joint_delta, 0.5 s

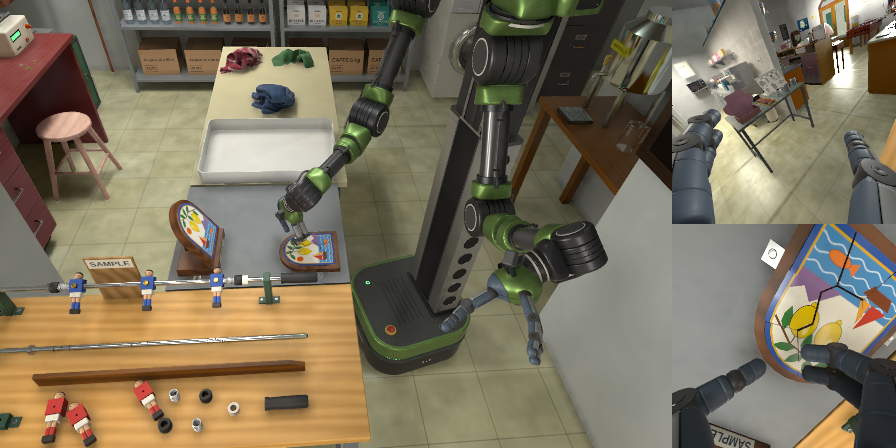R joints -37 29 52 -38 -93 -74, 548 49 54, 0 0 -100, -39 92 0, 33, tips 0 -26 130, 12 24 131, -12 24 131. L joints 78 20 111 66 -99 27, 387 738 458, 79 58 -18, 47 -77 -42, 126, tips 0 75 145, 12 -74 147, -12 -74 147. Torso joints 750. Base. Camera 769 1011 1082, -26 -67 -70, -95 32 4

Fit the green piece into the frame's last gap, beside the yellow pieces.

R507454606497476471520t500488506i500513507m500513506 L500500501500500500500 B500500500
